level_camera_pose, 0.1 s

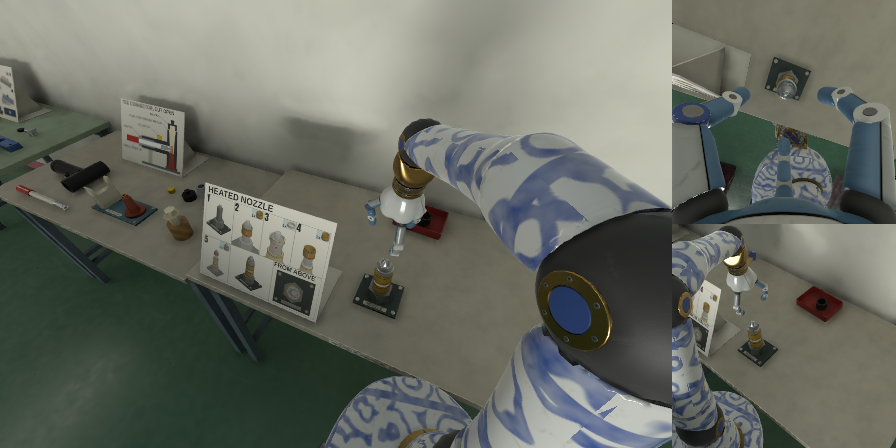R 130 463 432, -2 98 18, 83 12 -55, 84, tips 0 -50 146, 43 25 147, -43 25 146. Base. Camera 752, 0 71 70, 100 0 0
R532616358498598518583512445084t500500500i500500500m500500500 B500500500

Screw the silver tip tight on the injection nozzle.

done
